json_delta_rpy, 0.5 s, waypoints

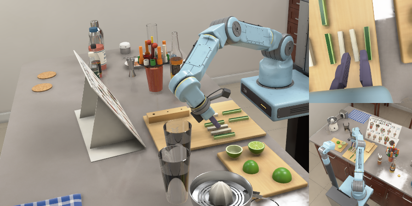R 506 401 65, -55 -2 -83, -4 100 0, 20. Base. Camera 930 1490 714, -18 -89 -43, -97 23 -8

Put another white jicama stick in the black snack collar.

{"arm": {"position": {"x": 5.2, "y": -7.3, "z": -32.8}, "grip": 0.13}, "base": {"forward": 0.0, "left": -0.5, "turn_left": 0.0}}
